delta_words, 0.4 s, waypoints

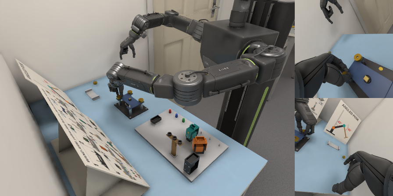R -132 405 1001, 0 100 0, -96 0 -29, 42, tips 13 2 105, 12 76 106, 5 37 62, -8 34 56, -18 33 50. L -157 504 746, 0 100 1, 37 1 -93, 6, tips 20 -33 102, 20 -48 105, 6 -55 105, -8 -35 47, -18 -35 43. Base. Camera 557, -2 57 82, 100 4 0

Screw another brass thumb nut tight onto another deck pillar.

R near 1 tipaway 0 open 1t499499500i500500500m500500500r500500500l500500500 L left 2 down 1 near 5 cw 9 close 6t495490496i499506498m500509496r499499499l500500500 B500500500
